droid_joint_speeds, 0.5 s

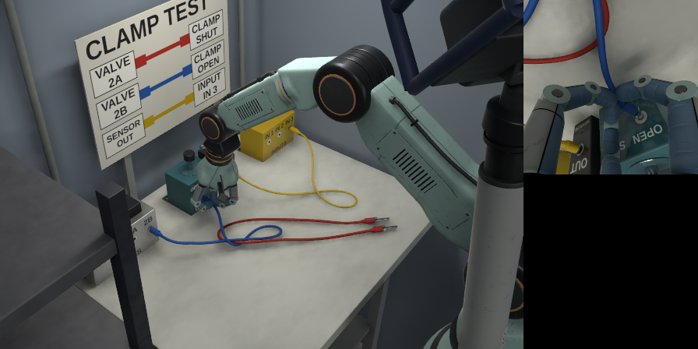R joints -4 43 78 -1 42 -19, 617 50 46, 16 1 -99, 90 41 15, 1, tips 0 -1 132, 12 7 132, -8 5 131. Torso joints 274. Base. Camera -191 727 954, 55 -57 -62, -72 -70 0

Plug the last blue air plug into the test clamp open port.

[0.00, 0.08, -0.15, 0.00, 0.05, 0.02, 0.91, 0.000, 0.000, 0.000, 0.000, 0.000, 0.000, 0.000, 0.000, 0.000, 0.000, -0.001, 0.000, 0.000]
